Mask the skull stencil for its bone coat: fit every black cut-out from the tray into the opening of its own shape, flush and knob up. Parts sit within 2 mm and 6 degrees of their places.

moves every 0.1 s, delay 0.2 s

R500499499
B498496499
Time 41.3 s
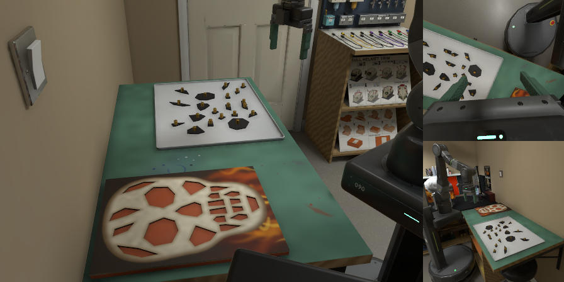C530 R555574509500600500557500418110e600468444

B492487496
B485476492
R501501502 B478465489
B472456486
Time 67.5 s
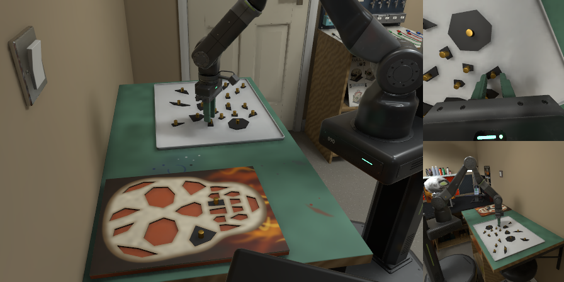C530 R498635521500600500461500408027e542500494

R501500500
hold
hold
R501494499
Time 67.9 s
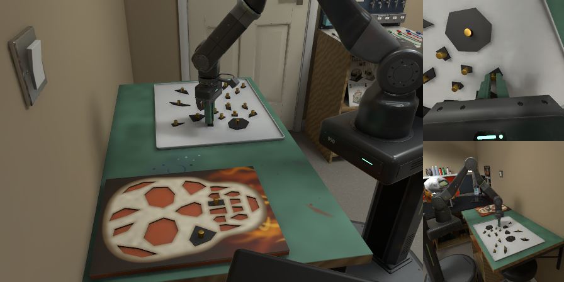C530 R498636521500600500461500408011e542500494

R501487499
R502481494500497500500
R502480488500494500500
R502480477500490500500
R502482465500486500500
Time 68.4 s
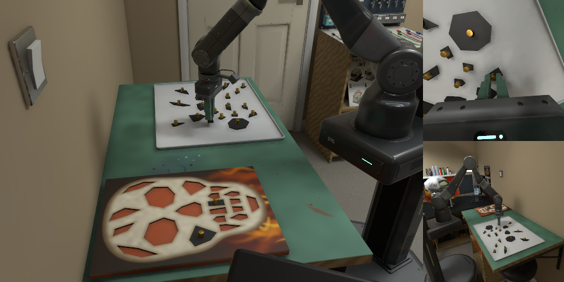C530 R498630519500600500464500407011e546496492

R503486452500480500500
R503490444500476500500
R503495440500474500500
R503498438500473500500
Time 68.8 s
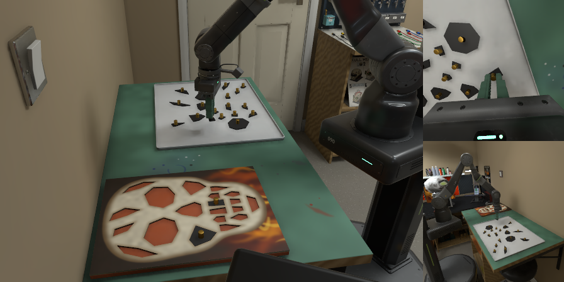C530 R499624502500600500488500401011e550490480

R503499437499473500500
R504499437499473500500
R504499437499474500500
R503500437499474500500
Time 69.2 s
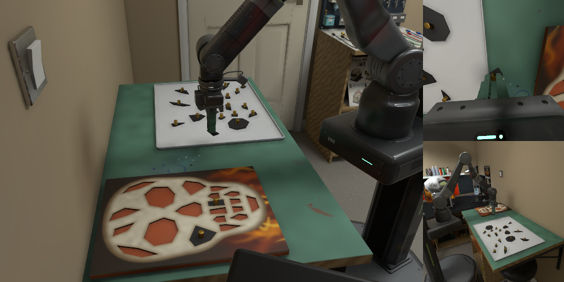C530 R500623475500600500528500404011e553489465

R503500438500473500500
R503500438500473500500
R503502437499473500500
R503504438499473500500
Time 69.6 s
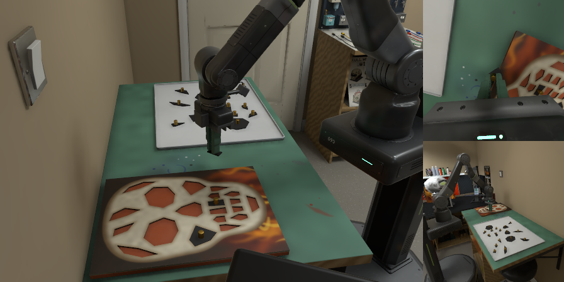C530 R501623448500600501564501423011e556490449

R503507441499475500500
R503508446499477500500
R502508456499481500500
R502507468499486500500
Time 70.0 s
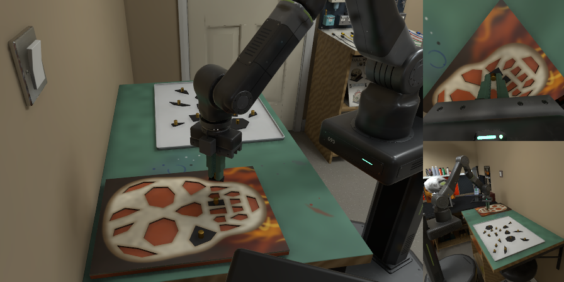C530 R502626421500600500589500454011e558495435

R501506481500492500500
R501503490500496500500
R501501497
hold
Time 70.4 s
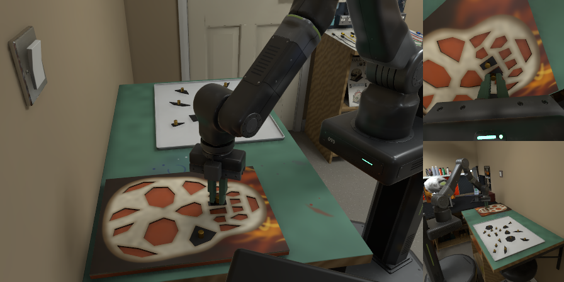C530 R503629409500600500596500471011e558498429

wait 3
R500499502
hold
hold
R501500501
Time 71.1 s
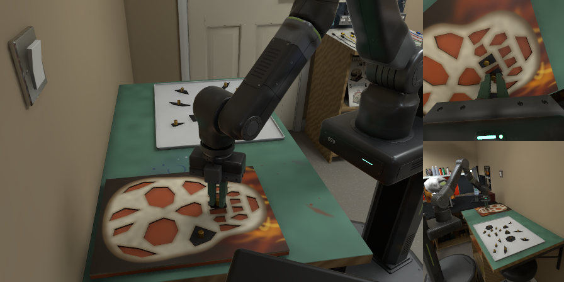C530 R503629409501600500596500472011e557498429

hold
hold
R501503500
R501508500500499500500
R501510500
